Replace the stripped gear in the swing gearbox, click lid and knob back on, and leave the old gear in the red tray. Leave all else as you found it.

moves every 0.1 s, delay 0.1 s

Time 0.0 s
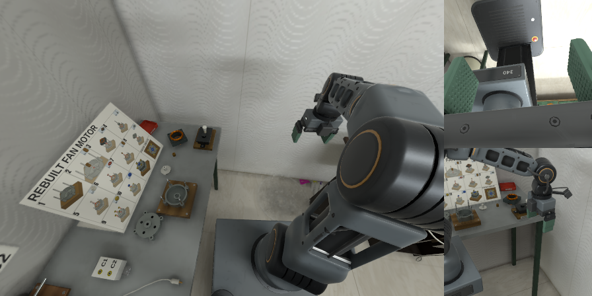C551 R578610346500600499600500496094e548535271

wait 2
R500499500e500503499
Re499506498
Re499510497
Re499512497
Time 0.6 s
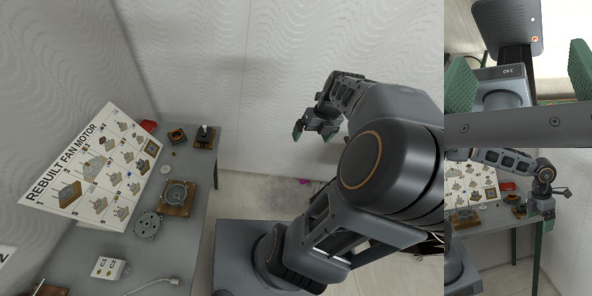C551 R578608346500600499600500496094e547534271

R500499500e499514497
Re499516496
Re499519497
Re499520497
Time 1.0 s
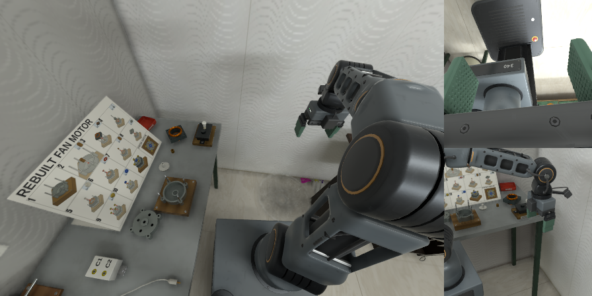C551 R578601346500600499600500496094e547534269

Re499520497
Re499520498
Re499521498
R500500500e499521498
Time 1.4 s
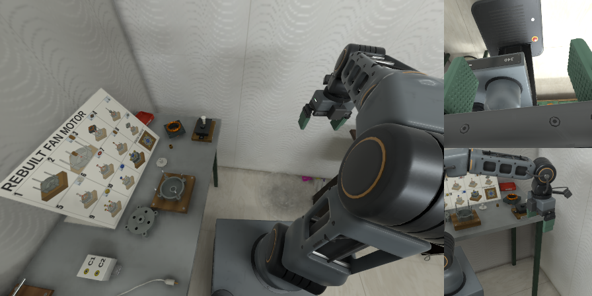C551 R578592346500600499600500496094e546533268

Re500521499
Re500519500
Re500517500
R500501499e500515500
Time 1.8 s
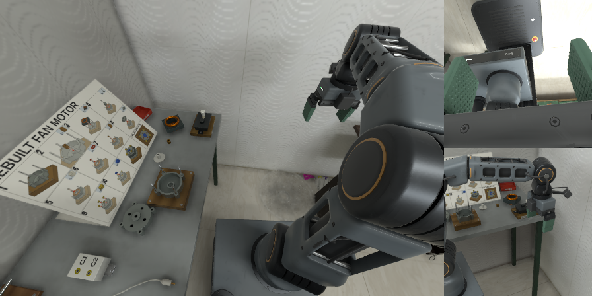C551 R578583346500600499600500496094e546534268

Re500512500
hold
Re500505501
hold
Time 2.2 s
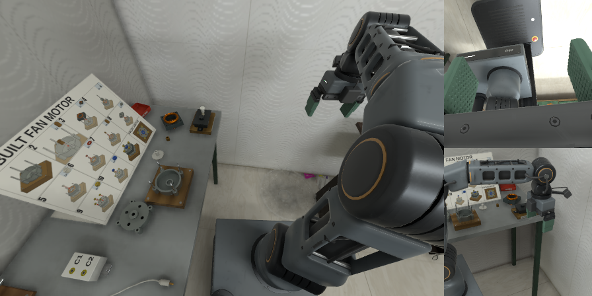C551 R578579346500600499600500496094e546534268

hold
hold
hold
B502500503
B508500511
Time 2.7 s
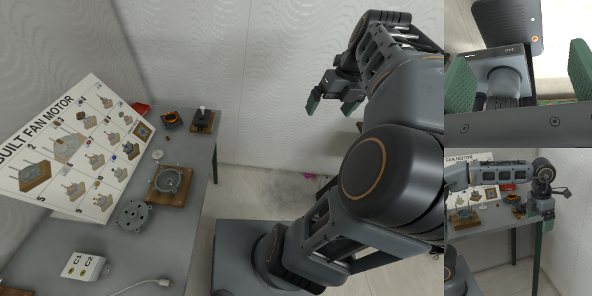C551 R578578346500600499600500496094e546535268

B518500525
R499501502 B529501539
B538502552
B545502560
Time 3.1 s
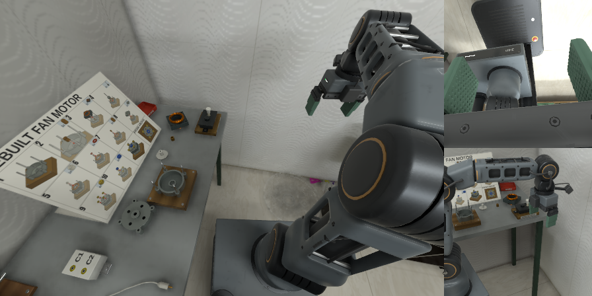C551 R578578346500600499600500496094e546535268

R499500500 B550503566
B554504572
B557504576
B556504573
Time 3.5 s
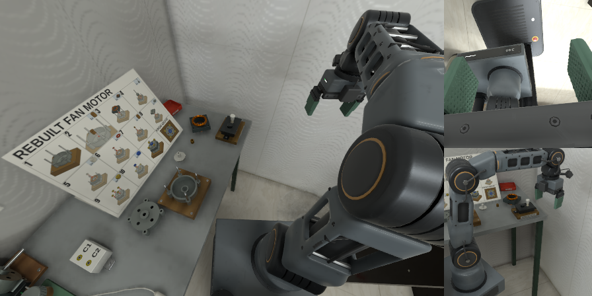C551 R578579346500600499600500496094e546535268

R500500500 B554504570
B550503565
B545503557
B537502548
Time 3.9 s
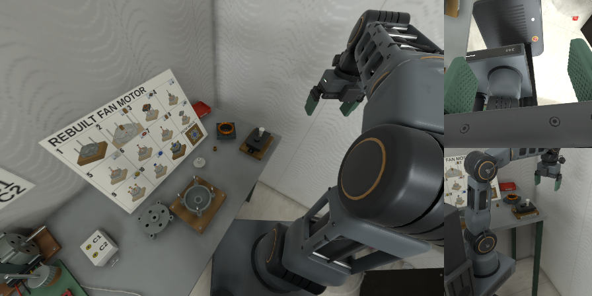C551 R578579346500600499600500496094e546535268

B528501536
B518501522
R501500499 B508501511
R501500498
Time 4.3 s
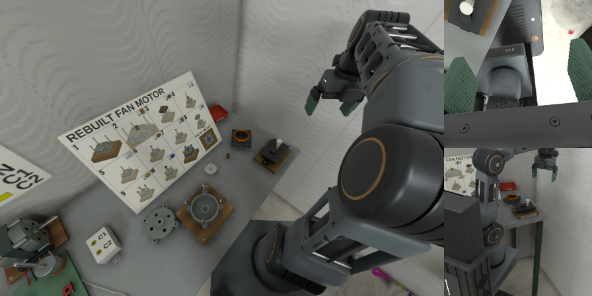C551 R578579346500600499600500496094e546535268

hold
hold
hold
R488499499500504500460 B500500500
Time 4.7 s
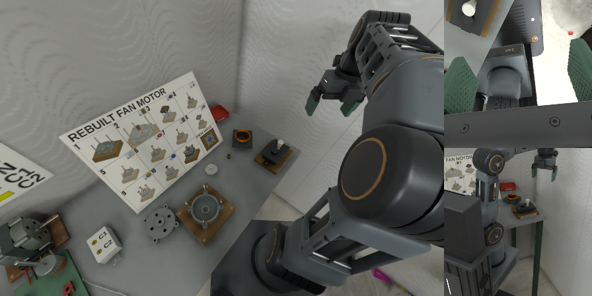C551 R578579346500600499600500496094e546535268

R476499498500507500460
R465507497500508500460
R462519497501508500500
R465530498501506500500
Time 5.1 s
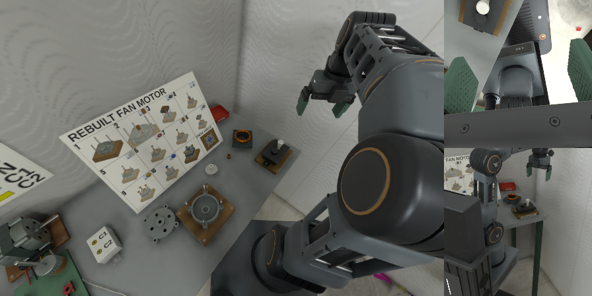C551 R569580346500600499599500488093e544534264

R471537498500505501460
R479542499500505501460
R486544499500504501468
R492540500500503500500
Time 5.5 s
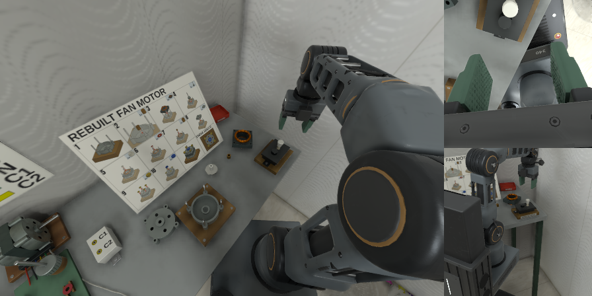C551 R556595345500600500598500479057e543534261

R497533500500502500500
R499519500
hold
hold
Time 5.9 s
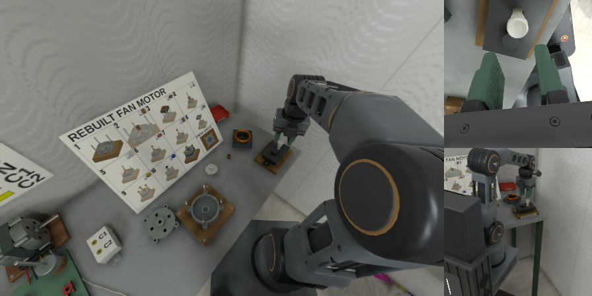C551 R554609344500600499597500476034e544534264

hold
hold
R502509503
R504518505
R504521504500501500500
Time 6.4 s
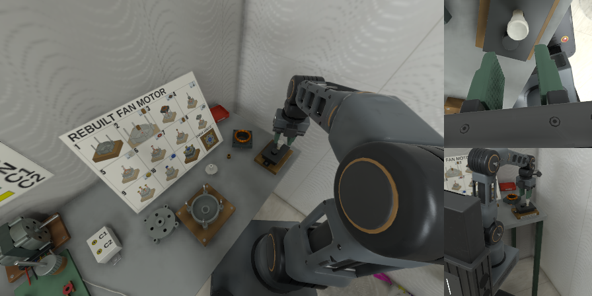C551 R554610345500600500597500476034e544534265

R502520502
R501519502
R500517501
R500510500
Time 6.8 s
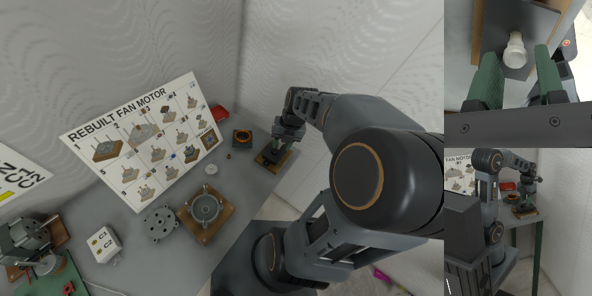C551 R555619346500600500597500475034e544535269

hold
hold
R500500500500500500466
hold
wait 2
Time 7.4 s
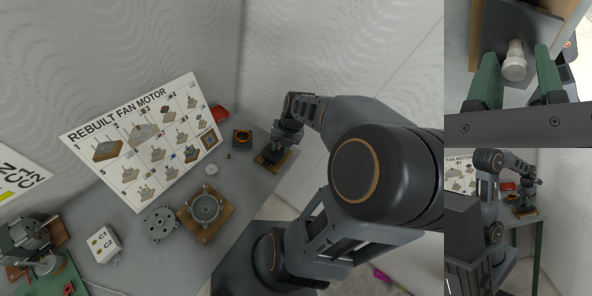C551 R555622346500600500597500475034e545535270

hold
hold
hold
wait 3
R500500500504500499500
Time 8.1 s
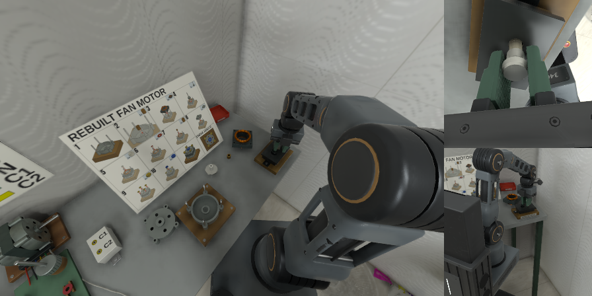C551 R555622346500600500597500475020e545535270

R500500500509500498500
R500500500511500498500
R500500501510500497500
R500500501510500497500
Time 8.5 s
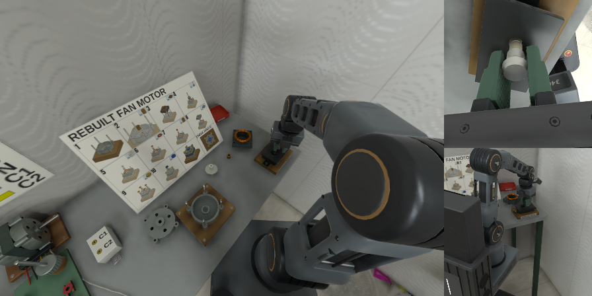C551 R555622346502600509597500475020e544534266

R500499502508499498500
R500497502499500501500
R500494500490500502500
R501489499487500503500
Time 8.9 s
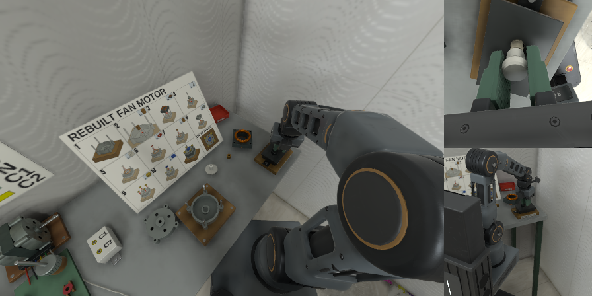C551 R555621347504598518597500476020e543534262

R500487499488500503500
R500491500
hold
hold
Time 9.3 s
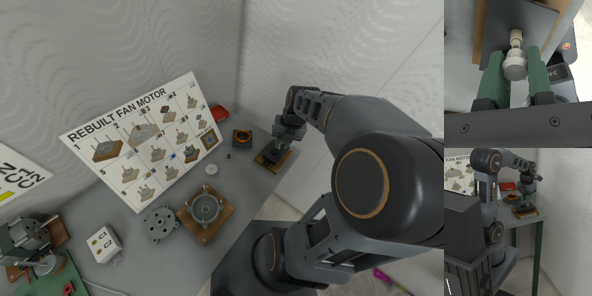C551 R555616346501600502597500476020e544534267

hold
R491501491499505500500
R480501482499511500500
R467503480500513500500
